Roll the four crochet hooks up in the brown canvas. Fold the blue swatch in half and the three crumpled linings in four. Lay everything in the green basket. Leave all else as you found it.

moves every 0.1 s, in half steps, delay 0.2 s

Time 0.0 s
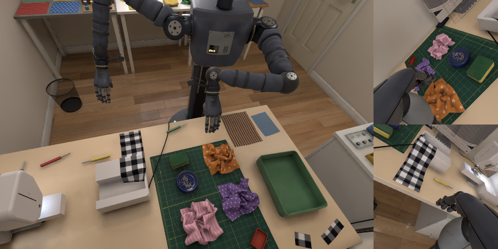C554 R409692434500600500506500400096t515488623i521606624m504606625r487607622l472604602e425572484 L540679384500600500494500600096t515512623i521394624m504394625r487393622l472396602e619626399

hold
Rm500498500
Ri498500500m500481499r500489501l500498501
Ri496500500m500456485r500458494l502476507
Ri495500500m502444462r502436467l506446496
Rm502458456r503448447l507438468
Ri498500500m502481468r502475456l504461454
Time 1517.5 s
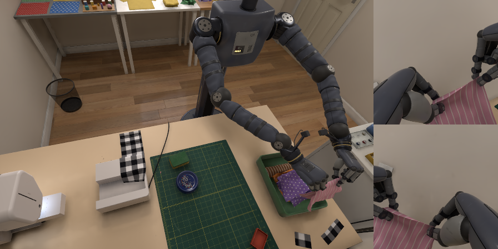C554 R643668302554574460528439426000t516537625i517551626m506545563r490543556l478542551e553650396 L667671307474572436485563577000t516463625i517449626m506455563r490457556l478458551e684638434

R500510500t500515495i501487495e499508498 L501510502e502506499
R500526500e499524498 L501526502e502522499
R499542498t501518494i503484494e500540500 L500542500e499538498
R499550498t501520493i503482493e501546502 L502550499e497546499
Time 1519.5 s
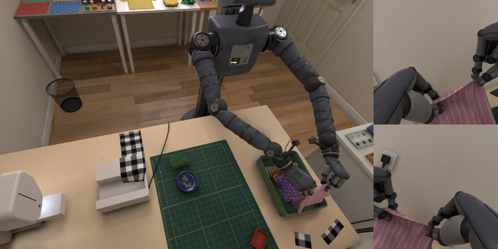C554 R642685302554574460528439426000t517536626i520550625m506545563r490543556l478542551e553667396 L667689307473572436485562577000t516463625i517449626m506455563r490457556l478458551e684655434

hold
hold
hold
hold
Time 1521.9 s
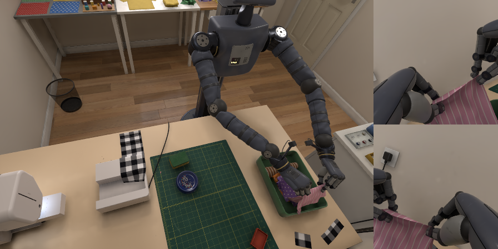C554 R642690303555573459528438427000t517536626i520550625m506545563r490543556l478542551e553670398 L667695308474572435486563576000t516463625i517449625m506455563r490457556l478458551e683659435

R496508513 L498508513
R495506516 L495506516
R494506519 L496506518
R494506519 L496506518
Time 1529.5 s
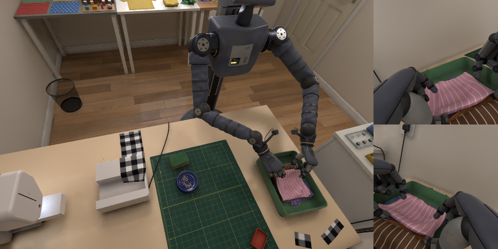C554 R633714334549585480532462413022t515521624i515573625m506543574r490540566l479539560e537693412 L660715337468584457482539590028t515483624i515423626m506457574r490459566l479461559e696669455

R496494505 L503492510
R494492505 L504492512
R490490507 L506492515
R489490508 L505492518
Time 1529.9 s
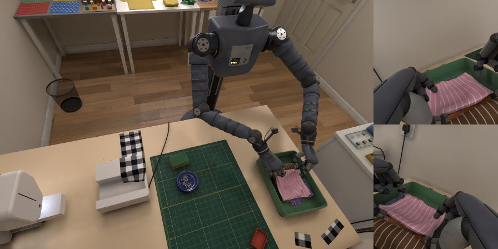C554 R632712335549585481532462413022t515521624i515573625m506543574r490540566l479539560e536693412 L661714339468585457482539590028t515483624i515423626m506457574r490459566l479461559e698669456

R489488508 L507490517
R489486508 L507488517
R489486508 L507486517
R490486507 L509484518
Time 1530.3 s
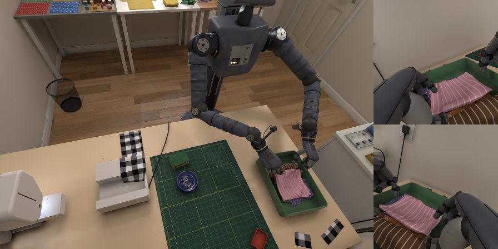C554 R630710337549585480532462413022t515521624i515573625m506543574r490540566l479539560e534694413 L662712342468584457482539590028t515483624i515423626m506457574r490459566l479461559e700668459

R490482507 L508482516
R490480507 L510478515
R489478506e485492492 L507474514
R489476506 L510474515
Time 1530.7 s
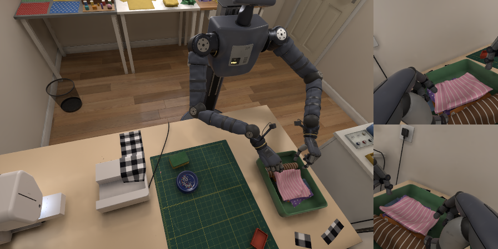C554 R628707338549585480532462413022t515521624i515573625m506543574r490540566l479539560e532694413 L664708346468584457482539590028t515483624i515423626m506457574r490459566l479461559e703667463

R489474506 L507474514
R489476506503500501500 L509474513
R491476505501498502500 L506474511502502499500
R491478505500496504500 L506476511503504496500
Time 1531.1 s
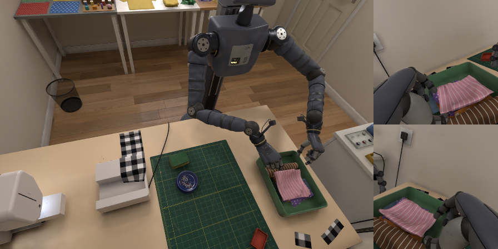C554 R625701340548585481532463413022t515521624i515573625m506543574r490540566l479539560e529693412 L666702349468584457482539590028t515483624i515423626m506457574r490459566l479461559e706662466

R493480504500494504500 L505478509503506494500
R492482502501494506500 L504480507504508491500e513460495
R494484501501494506500 L504480507504508491500
R495484503501494506500 L504482507504508491500
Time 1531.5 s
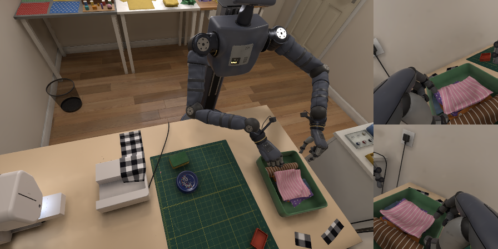C554 R624697341546587483536464414022t515521624i515573625m506543574r490540566l479539560e527691409 L667697351470587460487537592028t515483624i515423626m506457574r490459566l479461559e709656467

R495484503500494504500 L502484508505508493500
R495486503500496504500 L501482506503506494500
R496488500500496504500 L500484504502506495500
R496488502500496504500 L500488504502506495500
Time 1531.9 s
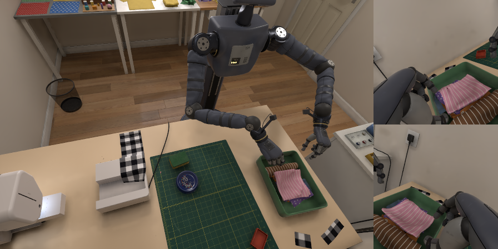C554 R622694341543589485541466415022t515521624i515573625m506543574r490540566l479539560e526688406 L668694353473589464494535593028t515483624i515423626m506457574r490459566l479461559e711650466

hold
L500498500502500499500
hold
hold
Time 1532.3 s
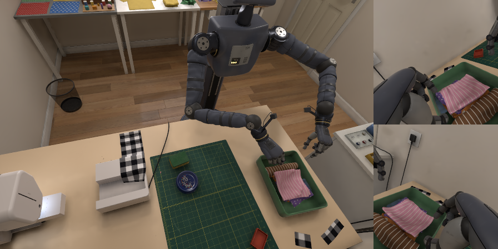C554 R622692341542590485543467416022t515521624i515573625m506543574r490540566l479539560e525687405 L668692354475591466497535594028t515483624i515423626m506457574r490459566l479461559e711648466

R495498503t500495500i500504500 L500498504t500504500i500496500
R490496507500498500500t500487500i500513500 L501496511t500513500i500488500
R483492511499498503500t500479500i500520500 L502492517501502497500t500520500i500480500
R478490514t500475500i500525500 L502490521t500525499i500476498
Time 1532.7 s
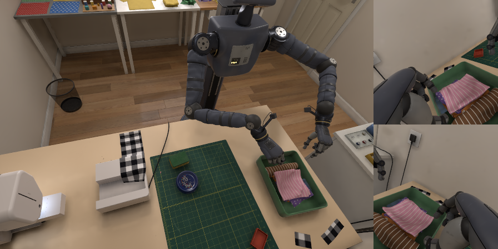C554 R621692342542590486543466416028t515517624i515577625m506543574r490540566l479539560e524687405 L668692354475591466497534594034t515487624i515419626m506457574r490459566l479461559e712648467

R472488519502498504500t500478498i500521498 L503488528502502499500i500482498
R468488521502498504500 L505488531502502499500t500510498
R466486522500498504500 L504486534504502498500
R467488524500498504500 L504486534504502498500i501500500
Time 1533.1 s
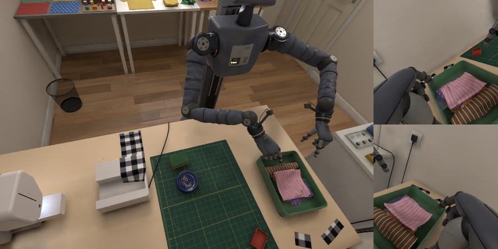C554 R615689346540591486545468417069t515490623i515604624m506543574r490540566l479539560e519687406 L669689360476591467499534594070t515511623i515395624m506457574r490459566l479461559e714646472

R466486522t500499500 L504486534503504496500
R466486522502498504500 L503488532
R466486522502496504500 L503488532502502499500
R466486522500496504500 L504486534504502498500
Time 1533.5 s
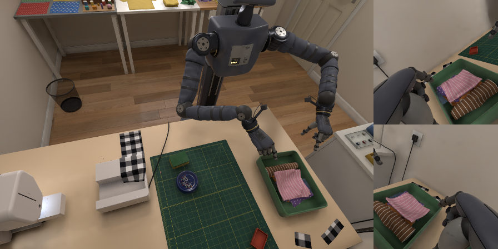C554 R608686351538592487547469417072t515487623i515605624m506543574r490540566l479539560e512686407 L670687367477592469501532595071t515512623i515395624m506457574r490459566l479461559e716643478

R465486523500498504500 L506484533
R466486525500498504500 L506486533501504497500
R466486522502498504500 L503486532501504497500
R466486522502498504500 L503486532504502498500
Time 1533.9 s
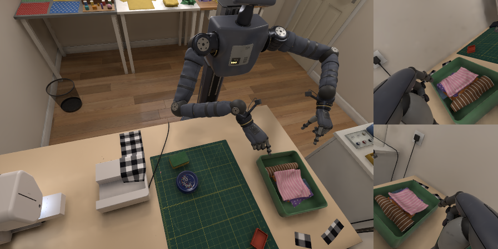C554 R601684356535593487549470418072t515488623i515605624m506543574r490540566l479539560e506685408 L672684374478593471503531595071t515512623i516395624m506457574r490459566l479461559e718641484

R466488522500498504500 L504488534504502498500
R466488522500498504500 L504488534504504498500
R466486522502496504500 L504486534
R467486524502496504500e463482503 L503486532501502497500
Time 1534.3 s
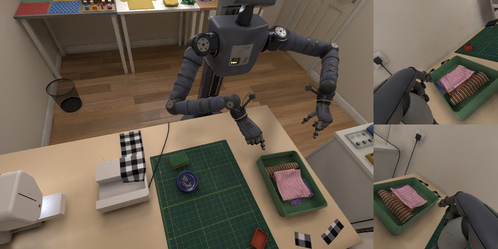C554 R593681361533594488551472419072t515488623i515605624m506543574r490540566l479539560e499683410 L672681382479594473506529596071t515512623i516395624m506457574r490459566l479461559e719638490

R466486522500498504500 L503486532503502496500
R466484522500498504500 L503486532504502498500
R466486522 L506486533504502498500
R467488524502498504500 L504488534502504499500
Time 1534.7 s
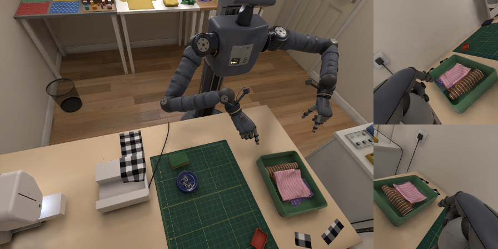C554 R586678366530595489554474420072t515488623i515605624m506543574r490540566l479539560e492680411 L674678389480595475507527596071t515512623i516395624m506457574r490459566l479461559e719636497

R470488520500498504500 L504488529502504499500
R474490516 L503490523
R483492511501498502500 L502492517502500499500
R489494508 L501496511
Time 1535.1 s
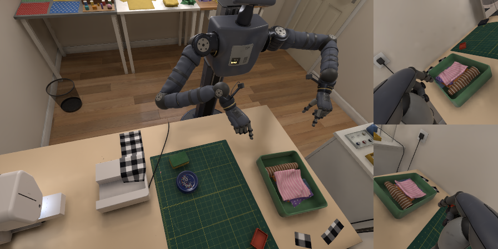C554 R580675370528595489555475420072t515488623i515605624m506543574r490540566l479539560e487678413 L674676395481595476510526596071t515512623i516395624m506457574r490459566l479461559e719634502

L501498506
hold
hold
hold
